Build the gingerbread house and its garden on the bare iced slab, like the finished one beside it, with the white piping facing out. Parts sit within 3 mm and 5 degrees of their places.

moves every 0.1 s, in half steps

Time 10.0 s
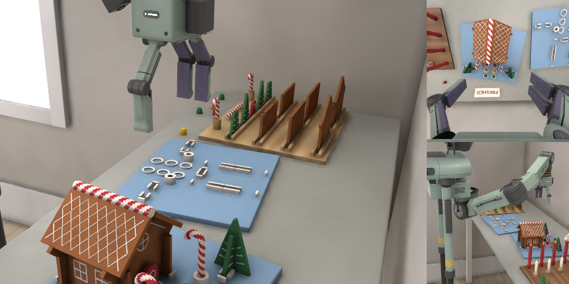C524 R488552387500600500540500592114e406522361

R500546406500534500460
R500546402500542500460
R501546404498544499460
R500548402498546499460
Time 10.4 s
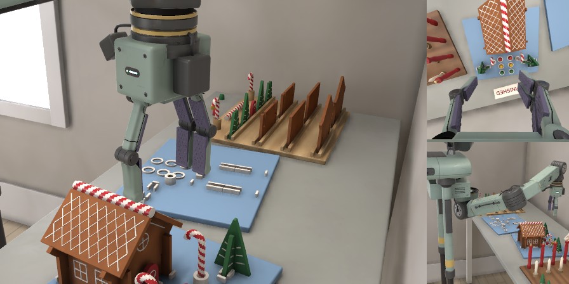C524 R488563363500600500566500575075e401527358

R499548400498548499460e488514493
R499546400500546500463
R500546402500546500500
R502548400497546500500
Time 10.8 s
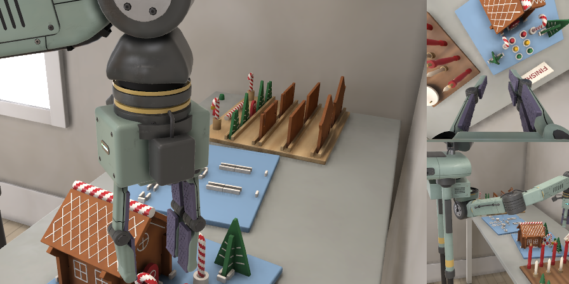C524 R487572344500600501586500551043e401532356

R503548401497546500500
R502546403498546499500
R502550403498546499500
R501556404498546499500
